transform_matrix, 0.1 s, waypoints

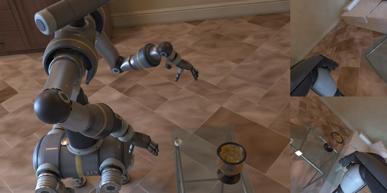R 361 -341 857, -1 0 -100, 100 0 -1, 81, tips 13 -10 103, 18 89 104, 3 90 105, -11 90 102, -24 88 86. L 585 115 843, -1 0 -100, -100 0 1, 81, tips 13 10 103, 18 -89 104, 3 -89 105, -11 -90 102, -24 -88 86. Camera 441 -1170 1816, -4 77 -64, 100 -2 -9
right matrix: 0.001 1.000 -0.009 0.361 1.000 -0.001 0.003 -0.341 0.003 -0.009 -1.000 0.857; gripper: 0.081; thumb: 0.013 -0.010 0.103; index: 0.018 0.089 0.104; middle: 0.003 0.090 0.105; ring: -0.011 0.090 0.102; little: -0.024 0.088 0.086
left matrix: 0.000 -1.000 -0.008 0.585 -1.000 0.000 0.003 0.115 -0.003 0.008 -1.000 0.843; gripper: 0.081; thumb: 0.013 0.010 0.103; index: 0.018 -0.089 0.104; middle: 0.003 -0.089 0.105; ring: -0.011 -0.090 0.102; little: -0.024 -0.088 0.086

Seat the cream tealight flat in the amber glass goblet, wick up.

right matrix: 0.000 1.000 0.000 0.363 1.000 0.000 0.000 -0.341 0.000 0.000 -1.000 0.845
left matrix: 0.001 -1.000 0.000 0.586 -1.000 -0.001 0.001 0.116 -0.001 0.000 -1.000 0.827
